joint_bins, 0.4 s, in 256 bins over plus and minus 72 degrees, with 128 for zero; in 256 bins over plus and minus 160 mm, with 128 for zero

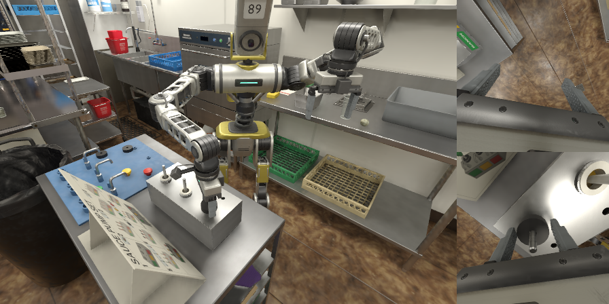R joints 86 23 -89 59 -93 88 108, 576 -167 133, 0 0 -100, -95 -31 0, 61. L joints 133 37 -114 86 123 -97 44, 452 199 372, 0 0 -100, 0 100 0, 110. Torso joints 467. Base. Camera 1055 -130 646, -83 4 -55, 5 100 0

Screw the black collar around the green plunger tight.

128 128 128 128 129 128 47 141 128 128 128 128 128 128 128 255 128 128 128 128
